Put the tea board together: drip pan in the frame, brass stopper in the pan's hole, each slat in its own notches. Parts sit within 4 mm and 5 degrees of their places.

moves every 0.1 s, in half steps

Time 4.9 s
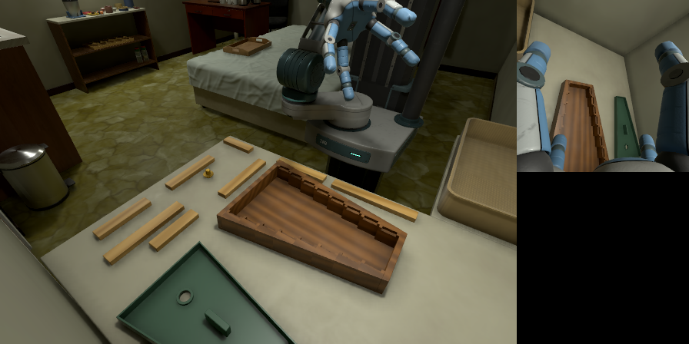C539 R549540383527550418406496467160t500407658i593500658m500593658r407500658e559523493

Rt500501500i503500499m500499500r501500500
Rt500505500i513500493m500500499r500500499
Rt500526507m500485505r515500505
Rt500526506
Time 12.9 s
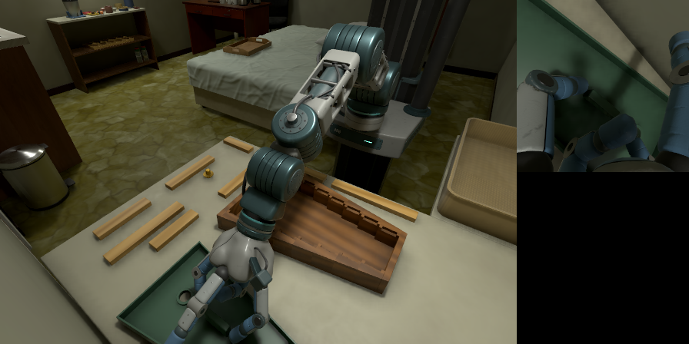C539 R478619302464579451420500560054t500464658i607500651m500537658r524500598e540537387

Rm500493501
Rm500492499
Rt500501500m500491499
Rt500502500m500490498
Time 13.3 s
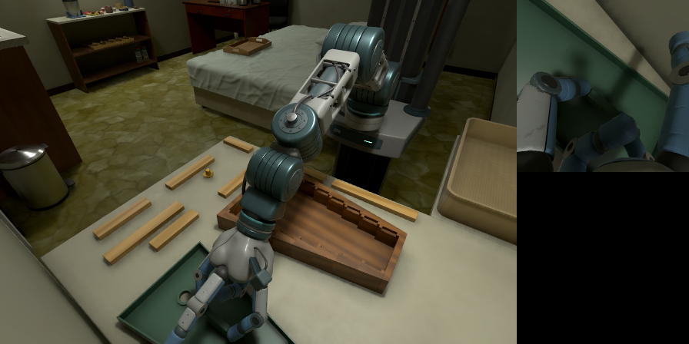C539 R478619302464579451420500560047t500466658i607500651m500531659r524500598e540537387

Rt500504499m500490498
Rt500506499m500488497
Rt500508498m500487496
Rt500509497m500486495
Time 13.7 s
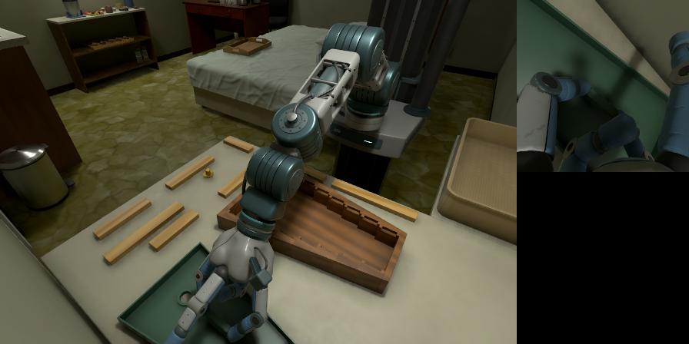C539 R478619302464579451420500560045t500466658i607500651m500530659r524500598e540537387

Rt500511496
hold
R500496502
R500478502
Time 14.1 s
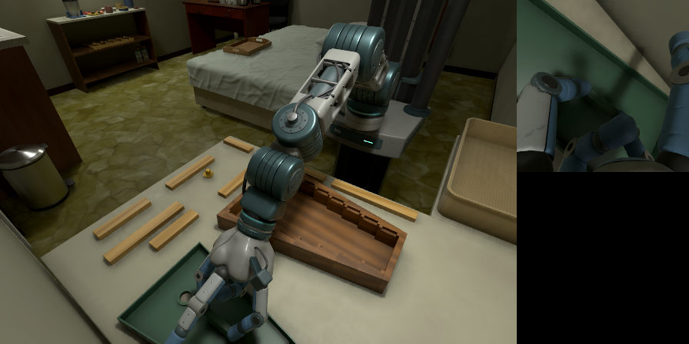C539 R478618302464579451420500560045t500467658i607500651m500530659r524500598e540537387

R502454502
R510426510
R519412523
R537420547
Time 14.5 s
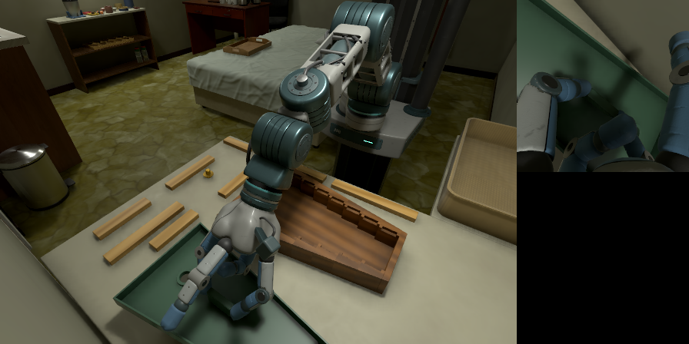C539 R481603306463579451420500560045t500467658i607500651m500530659r524500598e543529392

R553444567
R562470580
R565488584
R567498587
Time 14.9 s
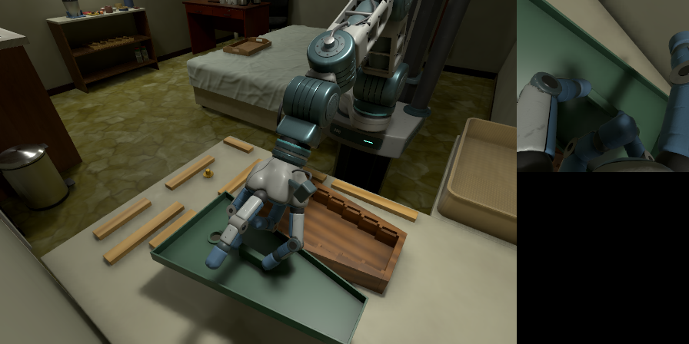C539 R494597322463579450420500560045t500467658i607500651m500530659r524500598e555514404

R569500587
R569502587e567464558
R567502587
R569500587
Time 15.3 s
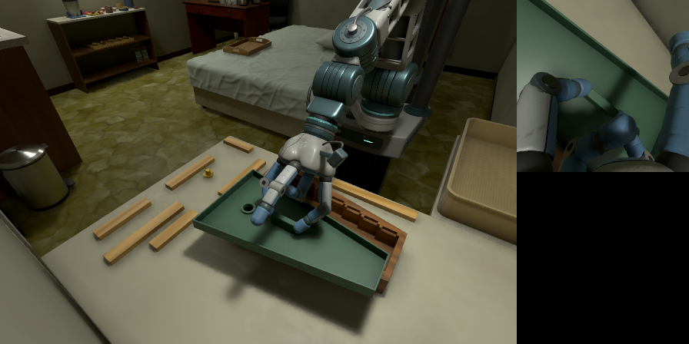C539 R509597341463579450420500560045t500467658i607500651m500530659r524500598e569506417

R565502586
R562506580
R554510570
R538516550
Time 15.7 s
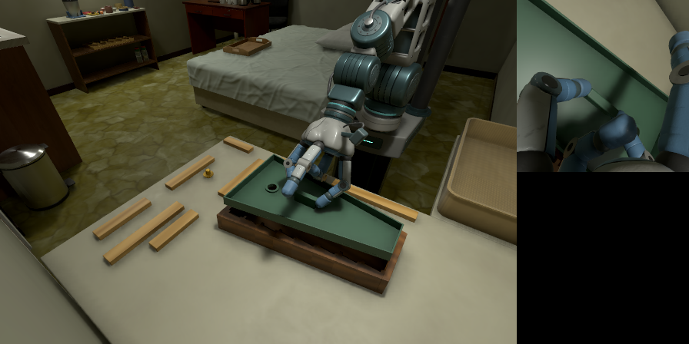C539 R521599357463579450420500560045t500467658i607500651m500530659r524500598e582503430

R522518530e523500505
R509514514
hold
hold
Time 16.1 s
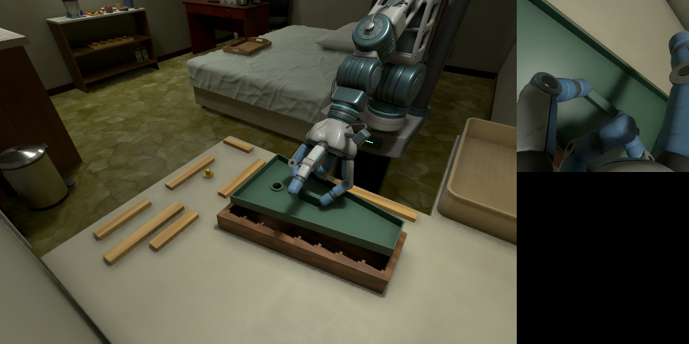C539 R523601359464579451420500560045t500467658i607500651m500530659r524500598e585503431

hold
R500514498502502502500
R499528496501502504500
R499532496e492506474
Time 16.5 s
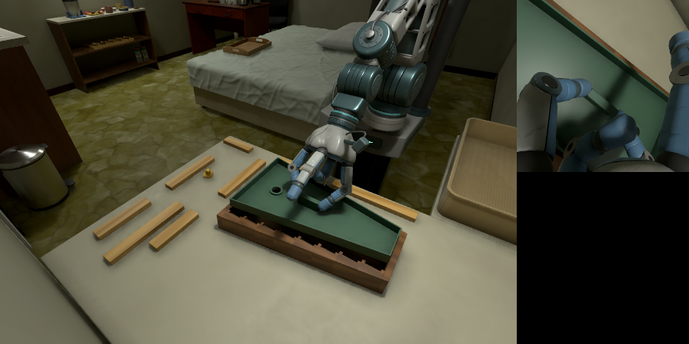C539 R523605359462579452420498560045t500467658i607500651m500530659r524500598e583503428

R500528500e493508476
R500530502e487508477
R500536502e483510476
R500538500e483512476
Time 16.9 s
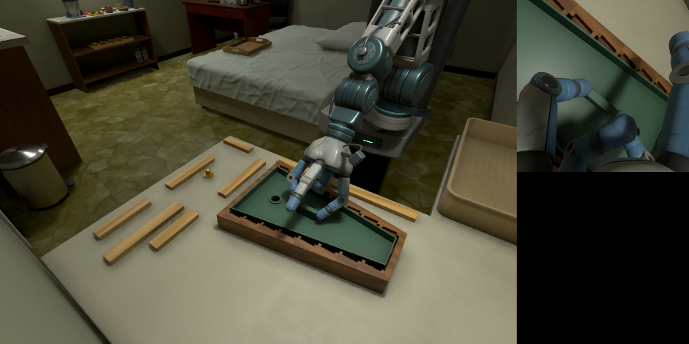C539 R523612359462579452420498560045t500467658i607500651m500531659r524500598e580505423

R500532500e486512480
R500524502e491512486
R502516502
R502506500
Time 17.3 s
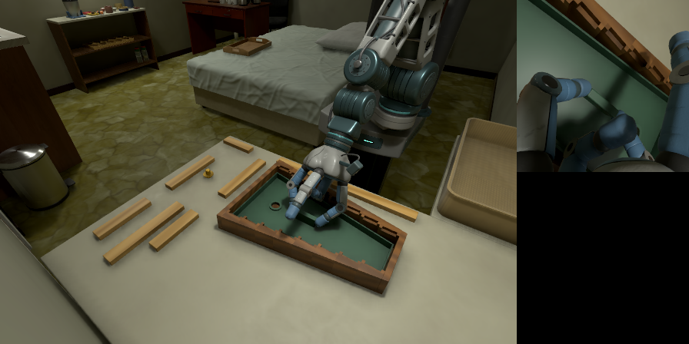C539 R523617359462579452420498560045t500467658i607500651m500531659r524500598e578507419

hold
hold
Rt500492500m500508500
Rt500487499
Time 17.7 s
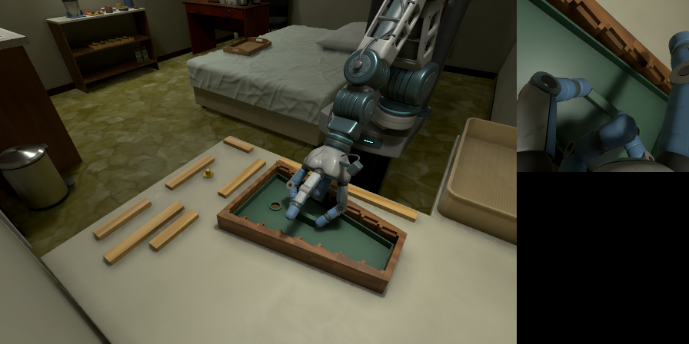C539 R523617359462579452420498561049t500464657i607500651m500533659r524500598e578507419

Rm500506499
R500502500m500506499
Rt500502500m500503499
Rt500506501m500501499
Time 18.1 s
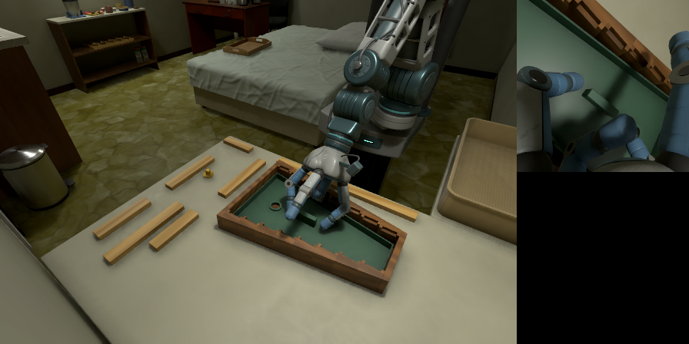C539 R523618359462579452420498561064t500456657i607500651m500539658r524500598e578507419

hold
hold
Rt500502500
Rt500501500
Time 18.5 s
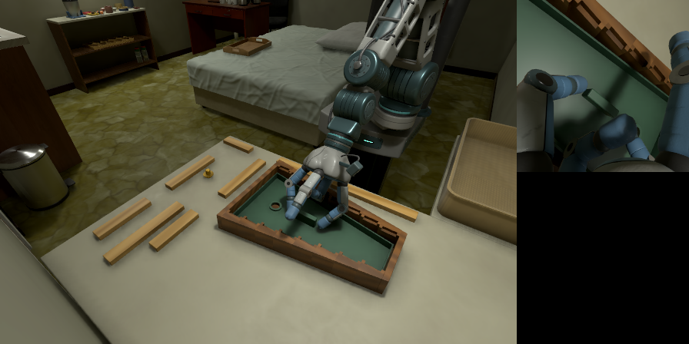C539 R523618359462579452420498561059t500461658i607500651m500538658r524500598e578507419

hold
hold
R495480505
R485460511500502500500
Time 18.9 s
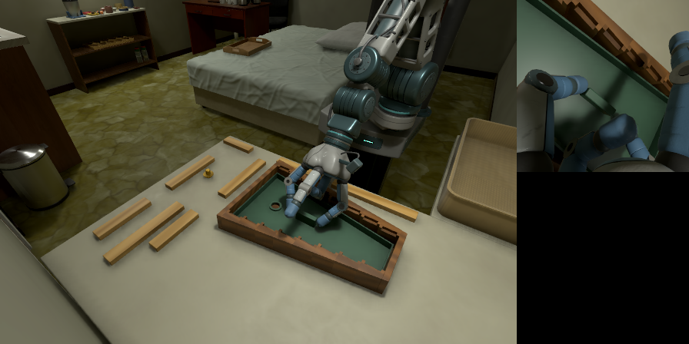C539 R522615359462579452421498561058t500461658i607500651m500538658r523500598e578507420

R463454529500504500500
R438460546502504498500
R423474559503504497500
R416488563500506498500
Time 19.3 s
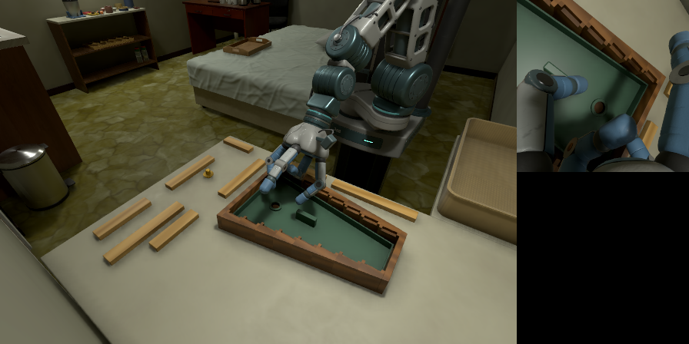C539 R509607370461580454423499563058t500461658i607500651m500538658r523500598e578504426

R416496565500506498500
R416498565500504498500
R416498565500504498500
R416498565500506498500
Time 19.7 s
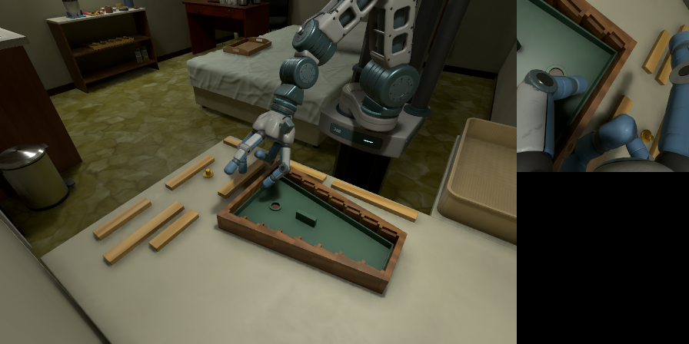C539 R490607384460580456425499566058t500461658i607500651m500538658r523500598e566505429

R416498565502506498500
R416498565502506498500
R414500563
R417504561500504498500
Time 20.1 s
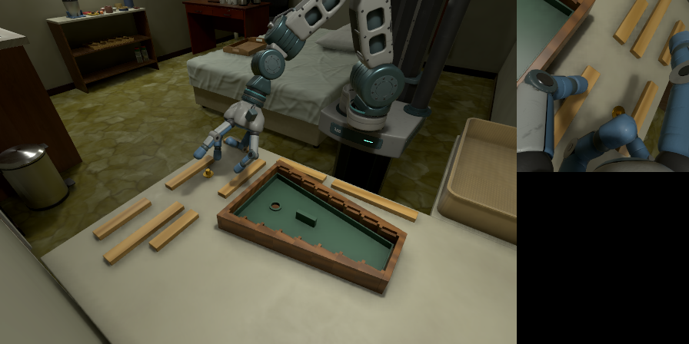C539 R472607398460581458427499569058t500461658i607500651m500538658r523500598e552506434

R424516555500506498500
R437526541
R460532522500504500500
R480530508
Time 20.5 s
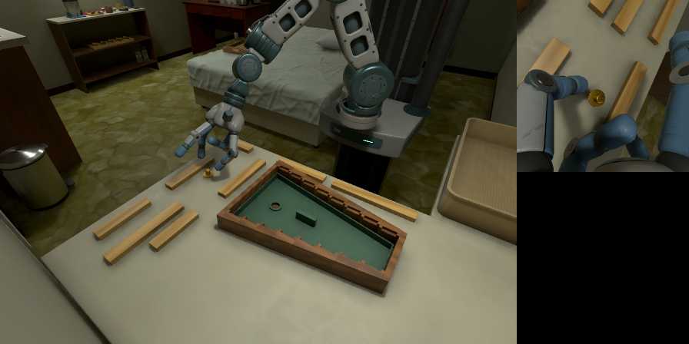C539 R461613405459582460430500571058t500461658i607500651m500538658r523500598e539510437

R493518503
hold
hold
R502500498
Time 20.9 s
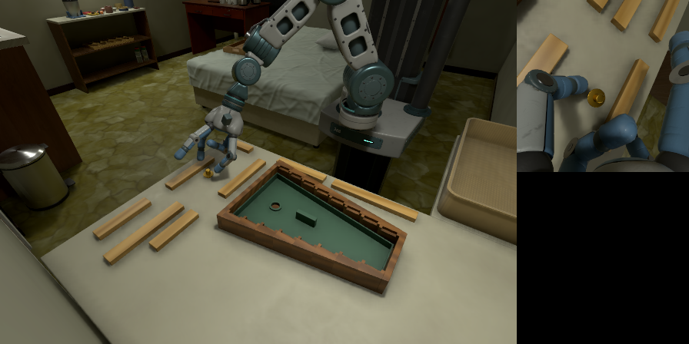C539 R460614406459582460430500571058t500461658i607500651m500538658r523500598e537511438

Rt500511500m500493501
Rt500512500m500494501
Rt500513500m500493501
Rm500492499
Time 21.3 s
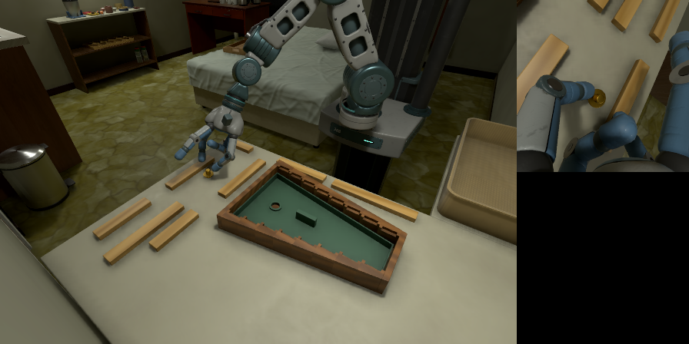C539 R460614405459582460430500571040t500474658i607500651m500532659r523500598e537511438

Rm500491499
hold
hold
hold
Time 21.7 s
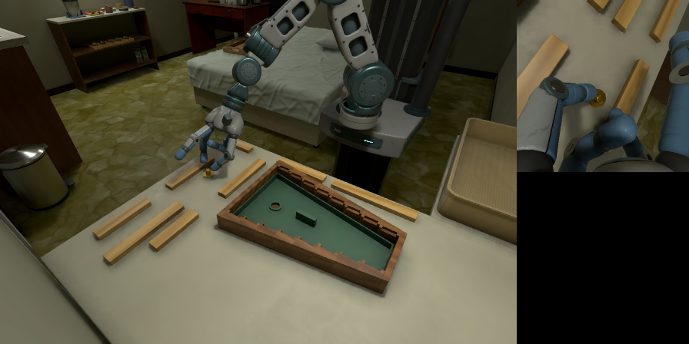C539 R460614405459582460430500571030t500476658i607500651m500524658r523500598e537511437

hold
hold
R495512495
R492522492e487514495
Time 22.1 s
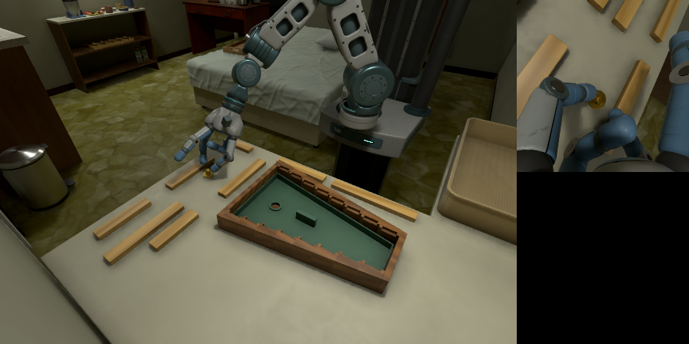C539 R460616405459582460430500571029t500476658i607500651m500524658r523500598e536511437

R493526494e484516496
R498520498e490512498
R498512500500500500500
hold
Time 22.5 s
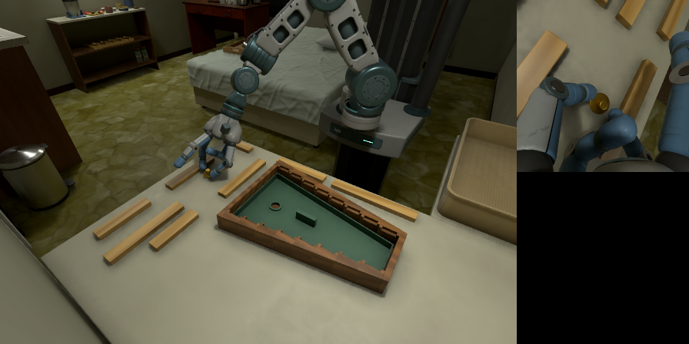C539 R459620404459582460430500571029t500476658i607500651m500524658r524500598e534514437

R500500500
hold
Rt500510500m500494500
hold
